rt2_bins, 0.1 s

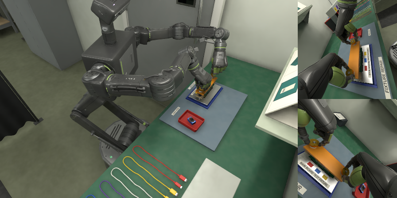R 499 56 112, 0 0 -100, 98 -18 0, 12, tips 15 27 124, 16 64 125, 6 45 62, -10 42 56, -22 41 51. L 550 195 113, 0 0 -100, -20 98 0, 10, tips 23 -29 124, 15 -64 126, 6 -45 63, -10 -43 56, -22 -42 51. Base. Camera 490 -731 804, -25 65 -72, 95 32 -4

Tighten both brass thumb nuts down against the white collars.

0 128 128 128 128 128 127 255 128 128 128 128 128 128 128 128 128 128 128 128 128 128 128 128 128 128 128 128 128 254 128 128 128 128 129 128 128 128 128 128 128 128 128 128 128 128 128 128
